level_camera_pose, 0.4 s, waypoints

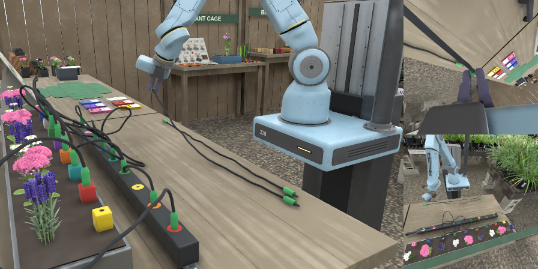R -151 205 1141, -34 89 30, -93 -36 2, 10. Base. Camera 352, 0 30 95, 100 0 0
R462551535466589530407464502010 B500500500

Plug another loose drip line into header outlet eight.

R450547525456590497416460537001
